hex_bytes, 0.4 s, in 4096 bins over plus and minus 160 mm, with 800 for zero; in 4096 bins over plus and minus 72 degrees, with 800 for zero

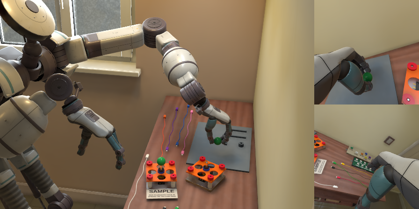R -170 740 1108, 0 100 0, 92 0 -40, 119, tips 21 -14 152, 30 130 154, 6 130 155. L 271 957 1570, 0 100 -1, -98 0 -18, 27, tips 21 -33 154, 34 -82 155, 9 -79 154. Base. Camera 1059, 0 45 89, 100 -1 0

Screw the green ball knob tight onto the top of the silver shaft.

800800800800800800000800800800800800800800800800B1BA9A69A8048094DAE6180080080080080080080180F802800800800
